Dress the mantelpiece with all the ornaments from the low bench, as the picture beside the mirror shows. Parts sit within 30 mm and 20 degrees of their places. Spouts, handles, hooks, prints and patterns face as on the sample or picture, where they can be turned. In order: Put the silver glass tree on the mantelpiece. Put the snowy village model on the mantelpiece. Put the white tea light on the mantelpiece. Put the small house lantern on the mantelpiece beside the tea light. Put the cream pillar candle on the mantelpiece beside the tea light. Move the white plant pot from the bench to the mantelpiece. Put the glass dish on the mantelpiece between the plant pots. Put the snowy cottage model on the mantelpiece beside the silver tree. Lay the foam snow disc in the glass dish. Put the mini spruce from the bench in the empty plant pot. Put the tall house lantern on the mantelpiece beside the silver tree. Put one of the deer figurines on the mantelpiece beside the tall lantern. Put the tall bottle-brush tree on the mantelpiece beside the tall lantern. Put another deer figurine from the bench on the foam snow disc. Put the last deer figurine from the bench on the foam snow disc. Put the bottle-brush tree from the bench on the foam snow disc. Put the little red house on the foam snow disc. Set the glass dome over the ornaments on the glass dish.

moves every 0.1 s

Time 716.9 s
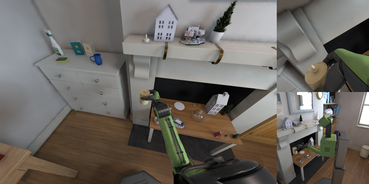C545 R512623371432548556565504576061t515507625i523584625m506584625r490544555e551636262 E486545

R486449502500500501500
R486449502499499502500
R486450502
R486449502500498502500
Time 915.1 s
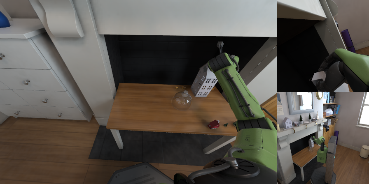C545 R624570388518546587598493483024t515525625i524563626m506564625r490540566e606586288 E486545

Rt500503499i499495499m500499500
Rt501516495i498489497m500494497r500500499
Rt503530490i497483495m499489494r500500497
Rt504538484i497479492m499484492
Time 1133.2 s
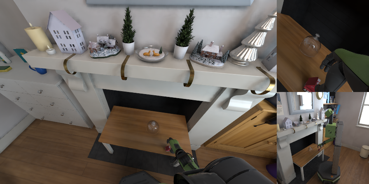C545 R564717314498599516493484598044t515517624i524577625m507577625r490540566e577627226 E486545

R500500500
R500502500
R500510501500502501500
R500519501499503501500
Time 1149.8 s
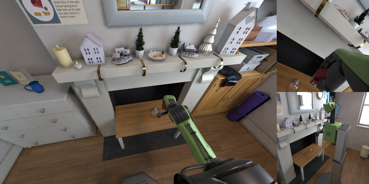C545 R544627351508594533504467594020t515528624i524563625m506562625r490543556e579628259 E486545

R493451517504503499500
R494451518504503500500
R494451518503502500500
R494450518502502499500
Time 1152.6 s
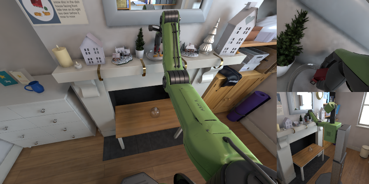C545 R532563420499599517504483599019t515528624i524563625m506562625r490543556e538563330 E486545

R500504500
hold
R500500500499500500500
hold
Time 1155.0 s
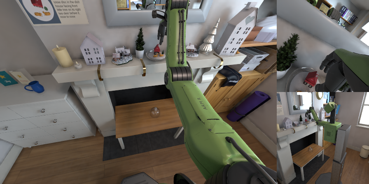C545 R534548412498598521507479598040t515519624i524574625m506574625r490540566e540559331 E486545

R510506474506505500500
R510510471505505500500
R511514468505506500500
R513518465505507500500
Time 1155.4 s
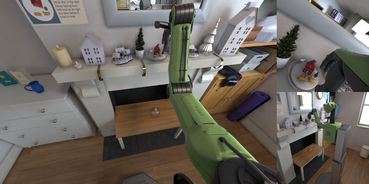C545 R539553399500595530515470594046t515516624i524577625m506577625r490540566e544575328 E486545

R516523463504508501500
R518529462504509501500
R518533463503509500500
R517536464502509500500
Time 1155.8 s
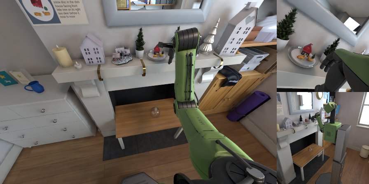C545 R547565383503593536528464589046t515516624i524577625m506577625r490540566e554593319 E486545

R516540468501509500500
R516543473500508500500
R516546479498508501500
R516548484497508501500
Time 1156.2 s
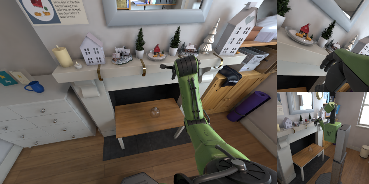C545 R554584372507593535539465585046t515516624i524577625m506577625r490540566e567608305 E486545

R515549488497506501500
R514549492497506501500
R514549495497505501500
R515551497497504502500
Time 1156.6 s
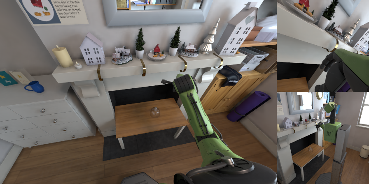C545 R561606368508595531546469583046t515516624i524577625m506577625r490540566e578616289 E486545

R515551498497504502500
R515550499497503502500
R515550500497503502500
R515550500497502503500
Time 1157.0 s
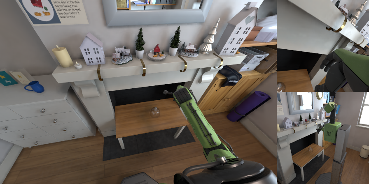C545 R567629368506596526551475582046t515516624i524577625m506577625r490540566e584619277 E486545

R516549501498502503500
R517550501498501503500
R517549501498501503500
R517549501499501503500
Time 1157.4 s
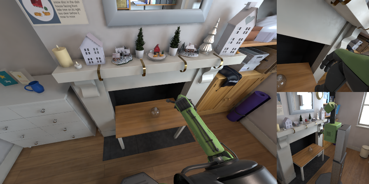C545 R575651368502597523554480582046t515516624i524577625m506577625r490540566e586621269 E486545

R517549501499500503500
R517549501499500503500
R518549502499501503500
R519548502500501503500
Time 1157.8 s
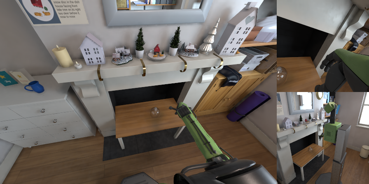C545 R582673369498598521555484582046t515516624i524577625m506577625r490540566e584623266 E486545

R519547502500500503500
R519545502500500503500
R515537500
R510528499500500502500
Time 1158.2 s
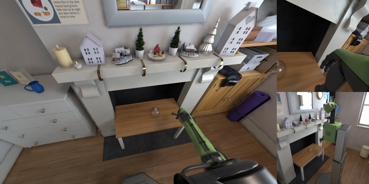C545 R589692369494598521556486582046t515516624i524577625m506577625r490540566e580625268 E486545

R506514499
hold
R501499500
R501499500500500500500
B501500501
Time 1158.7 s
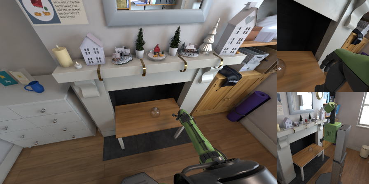C545 R590694369494597521556486581046t515516624i524577625m506577625r490540566e579625269 E486545

B508500504
B522500511
B537501519
B548501525
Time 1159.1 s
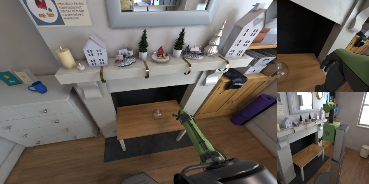C544 R590693370493597522556485581046t515516624i524577625m506577625r490540566e579625271 E486545

R498503504 B554501527
B556501528
R499499499 B552501528
B543501523
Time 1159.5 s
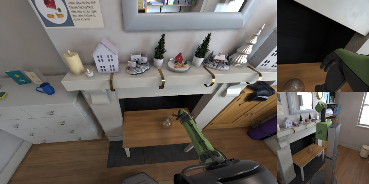C545 R590694369494598521556486581046t515516624i524577625m506577625r490540566e579625269 E486545

B531501516
R501498497 B516500508
hold
hold
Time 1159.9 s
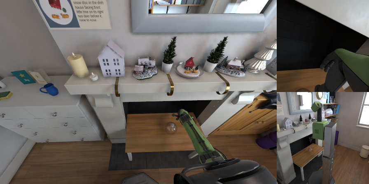C545 R590694369494598521556486581046t515516624i524577625m506577625r490540566e579625268 E486545

hold
hold
hold
hold
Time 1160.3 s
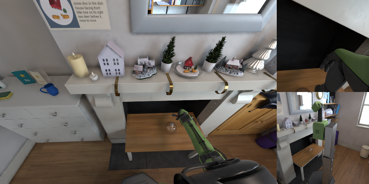C545 R590694369494598521556486581046t515516624i524577625m506577625r490540566e579625269 E486545

hold
hold
hold
hold
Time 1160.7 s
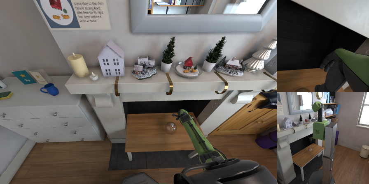C545 R590694369494597521556486581046t515516624i524577625m506577625r490540566e579625269 E486545

R500502500
R500507500e500507500
R499514500e501515500
R499520500e500520500
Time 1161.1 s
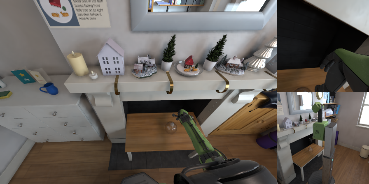C545 R590694369494598521556486581046t515516624i524577625m506577625r490540566e579625269 E486545

R500525500e498521501
R500524500e498521502
R499521500e499520500
R500521500e500520500
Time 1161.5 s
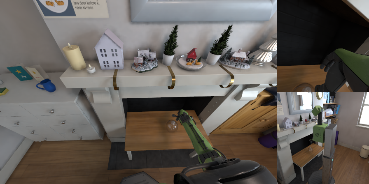C545 R590695369493598521556486582046t515516624i524577625m506577625r490540566e578625270 E486545

R500521500e500521500
R500521500e500521500
R500520500e501521499
R500521500e500521499
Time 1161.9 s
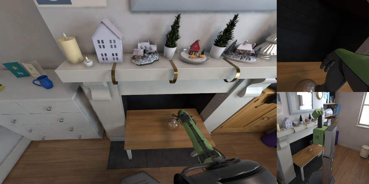C545 R590695369493598521556486581046t515516624i524577625m506577625r490540566e578625270 E486545

R499521500e500521500
R499520500e500521500
R500517500e502521498
R500511499e503516497
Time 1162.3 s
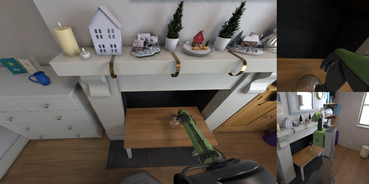C545 R590695369493598521556486581046t515516624i524577625m506577625r490540566e579625269 E486545

hold
hold
hold
hold
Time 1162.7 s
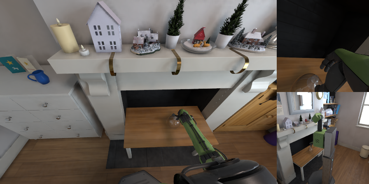C545 R590694369494597521556486581046t515516624i524577625m506577625r490540566e579625269 E486545

R499508503500499500500
R497516506500498500500
R497519506500498500500
R499517503500498500500
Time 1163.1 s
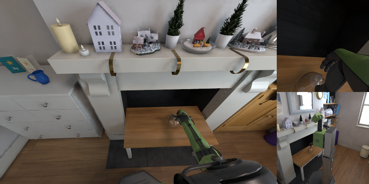C545 R589699371493598521554486583046t515516624i524577625m506577625r490540566e575626273 E486545

R500513501
R500510501
R500507501500499500500
R499506501
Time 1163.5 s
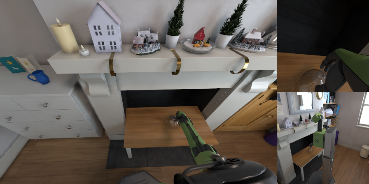C545 R589704371492597521553486584046t515516624i524577625m506577625r490540566e573625276 E486545

hold
hold
hold
Rt500506500i500495500m500495500
hold
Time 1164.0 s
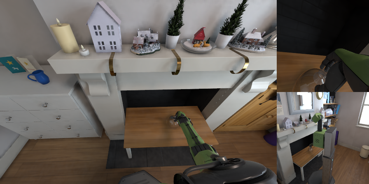C545 R589705372492597521553486584044t515517624i524576625m506576625r490540566e572625277 E486545

Ri500495500m500495500
Rt500504500i500495500m500495500
Rt500504500i500495500m500495500
Ri500495500m500495500
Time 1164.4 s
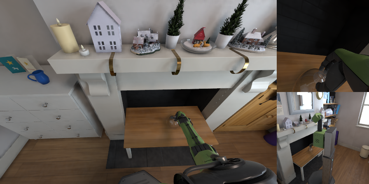C545 R589705372492598521553486584030t515524624i524569625m506569625r490540566e572625277 E486545

Rt500504500i500495500m500495500
Rt500504500i500495500m500495500
R500500500t500504500i500499500m500495500
Rt500504500m500495500
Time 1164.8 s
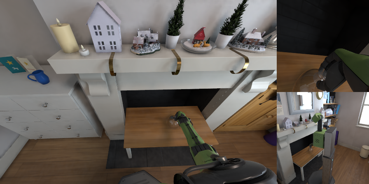C545 R589705372492598521553486584021t515528624i524565626m506563626r490540566e572625277 E486545

R500500500t500504500m500495500
Rt500504500m500499500
Rt500504500
Rt500503499i499498499m500497498
Rt500506498i499496499m500494498r500500499
Rr500500498
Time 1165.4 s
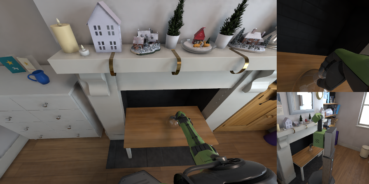C545 R589705372492597521553486584015t515532624i524564625m507560625r490540565e572625277 E486545

Rt500507498i500496499m499494498r500500497
Rt501509498m499494498r500500497
Rt501510497i500496499r500500497
Rt501511497i499496499m500493497
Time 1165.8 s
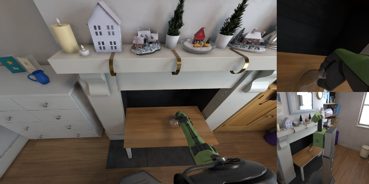C545 R589705372492597521553486584014t515533624i524563625m506560626r490541561e572625277 E486545

Rt501512496i499495499r500501498
R500499500
R499497500t502514496i499494499m499492497r500501498
R499493501500501500500t502515495i499494498m499491496r500501498
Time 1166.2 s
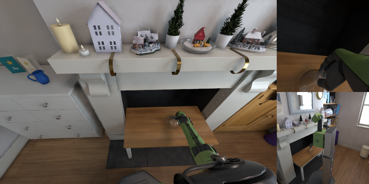C545 R588704371492598520553487584013t515533624i524563625m506559625r490542559e572625276 E486545

R499489501t503516495i499493498m499491496
R499486500500501500500t503518494i499492497m500490496r500501498
R499484499500502500500
R500486500t503519494
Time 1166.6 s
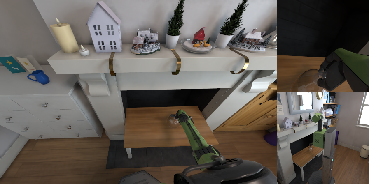C545 R588698371493598521555487582012t515533624i524562625m507558625r490543557e575625274 E486545

R499493500
hold
hold
hold
R500498500
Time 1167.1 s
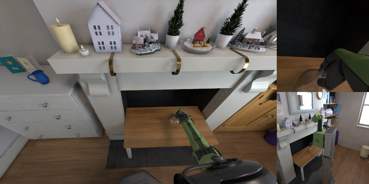C545 R588698372493598521555487582012t515534624i524563625m507559626r490543557e576625273 E486545

R500494500e500495500
R500488500e500489500
R500482500e500483500
R500478500e501480499
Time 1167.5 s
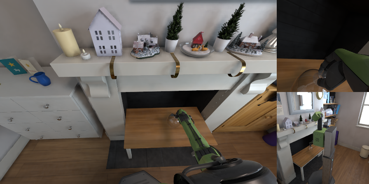C545 R588697372493598521555486582012t515534624i524563625m507559626r490543557e576627273 E486545

R500474499e502479498
R500474499e502479497
R500475500e502479498
R500477500e501479499
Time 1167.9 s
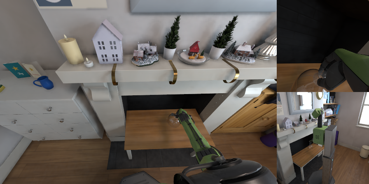C545 R588696372493598521555486582012t515534624i524563625m507559626r490543557e576626272 E486545

R500478500e500479500
R500479500e500479500
R499478500e500479500
R499478500e500479499
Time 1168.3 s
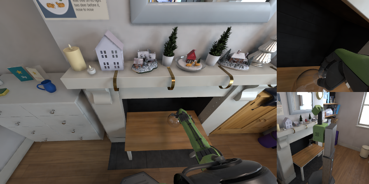C545 R588696372493598521555486582012t515534624i524563625m507559626r490543557e576626272 E486545

R499478499e500479499
R500477500e501479499
R500478500e501479500
R500478500e501479500
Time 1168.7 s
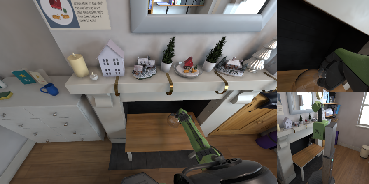C545 R588696372493598521555486582012t515534624i524563625m507559626r490543557e576626272 E486545

R500478500e500479499
R500478500e500479500
R500478500e500479499
R499479499e500479500
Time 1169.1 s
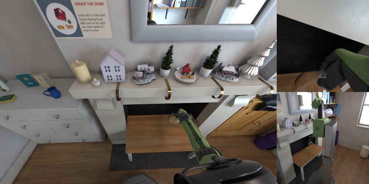C545 R588696372493598521555486582012t515534624i524563625m507559626r490543557e576626272 E486545

R499483499t504519493m498489495r500500499e498479502
R500489500e498486502
Re499495501
hold
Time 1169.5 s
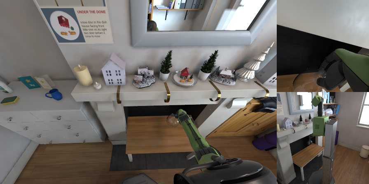C545 R589698372493598521555487582011t517534624i524563625m505557625r490543556e576625273 E486545

Rt501518493i498491497m500492496
hold
hold
B500500498
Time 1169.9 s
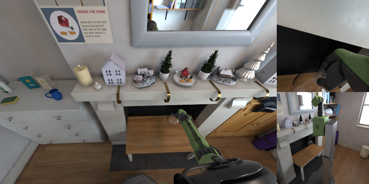C545 R588698372493598521555486582011t517534624i523563625m505557625r490543556e576625273 E486545

B500500491
B500500480
R500499499t500518494 B500500468
R501499498 B500500458
